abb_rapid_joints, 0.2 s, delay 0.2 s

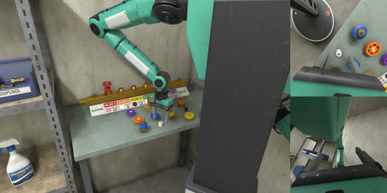R joints -39 1 -19 121 116 -88 50, 158 25 331, -13 79 60, 90 -16 41, 110. L joints 51 73 -122 128 25 -52 73, 208 350 49, -1 0 -100, 18 98 0, 64. Torso joints 883. Base. Camera -581 -15 609, 77 45 -45, 49 -87 -2
T_ROB_R: MoveAbsJ [-38.6,1.2,-19.0,120.8,116.5,-87.6,49.5], vmax, fine, tool0;
T_ROB_R: g_MoveTo 110.0;
T_ROB_L: MoveAbsJ [50.6,72.8,-121.9,127.9,25.5,-52.4,73.0], vmax, fine, tool0;
T_ROB_L: g_MoveTo 64.3;
Set_torso [882.7];
Set_base [0.0,0.0,0.0];

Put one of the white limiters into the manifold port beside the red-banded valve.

T_ROB_L: MoveAbsJ [49.7,72.3,-121.7,126.9,24.3,-51.3,73.7], vmax, fine, tool0;
T_ROB_L: g_MoveTo 42.2;
Set_base [0.1,-0.1,0.0];
